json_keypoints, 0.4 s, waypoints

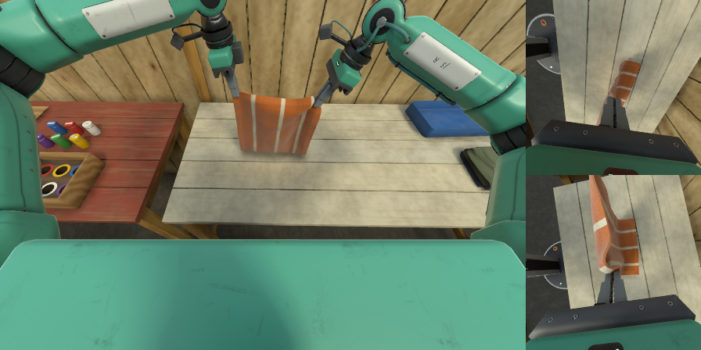R 587 -165 1110, 3 39 -92, 100 -2 2, 4. L 594 79 1139, 2 -14 -99, 100 -1 2, 3. Base. Head 0 58. Camera 125 0 1439, 53 0 -85, 0 -100 0
{"right": {"points": [583.7, -211.8, 1220.7, 575.2, -164.3, 1110.2, 598.9, -164.9, 1110.7]}, "left": {"points": [591.8, 96.1, 1258.2, 604.9, 78.7, 1139.7, 582.3, 79.0, 1139.3]}, "base": [0.0, 0.0, 0.000], "head": [0.000, 1.011]}

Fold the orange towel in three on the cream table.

{"right": {"points": [567.4, -213.5, 1198.7, 558.8, -165.2, 1088.8, 578.8, -165.5, 1088.9]}, "left": {"points": [577.4, 98.0, 1237.4, 589.7, 81.5, 1118.6, 567.1, 81.6, 1118.4]}, "base": [0.1, 0.3, 0.000], "head": [-0.010, 0.994]}
